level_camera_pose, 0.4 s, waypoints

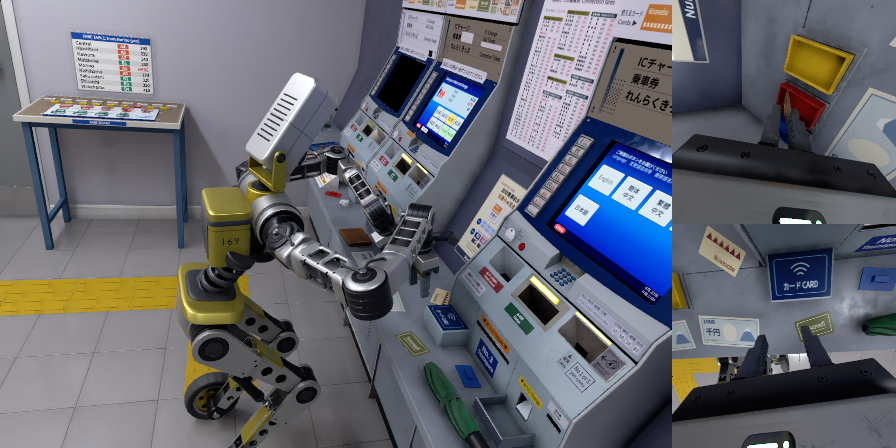R 288 646 988, 19 98 8, 36 0 -93, 47. L 300 725 1310, 55 78 30, -77 61 -17, 12. Base. Camera 778, 5 44 89, 99 -11 0
R572661497519598508536500407047 L575681577555578530423561483012 B500500500

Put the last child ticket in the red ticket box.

R572661497519598508537501407047 L569672578556577530423562483012
